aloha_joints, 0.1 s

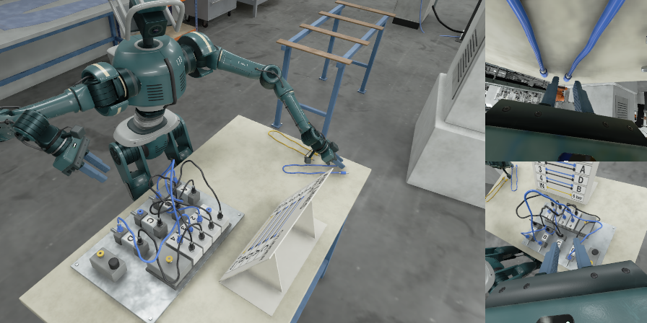R joints 109 101 -82 107 120 -83 -35, 375 -426 345, 45 48 -75, 73 -69 0, 29. L joints 80 34 -122 48 46 -42 -83, 681 471 25, 56 52 -64, -68 74 1, 28. Torso joints 451. Base. Camera 1102 -728 1038, -47 58 -66, 74 67 6
[1.391, 0.593, -2.132, 0.834, 0.803, -0.738, -1.440, 0.26, 1.898, 1.759, -1.426, 1.863, 2.088, -1.456, -0.617, 0.26, 0.451, 0.000, 0.000, 0.000]

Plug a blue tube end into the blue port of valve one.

[1.367, 0.577, -2.128, 0.800, 0.798, -0.721, -1.436, 0.26, 1.898, 1.759, -1.426, 1.863, 2.088, -1.456, -0.617, 0.26, 0.451, 0.000, 0.000, 0.000]
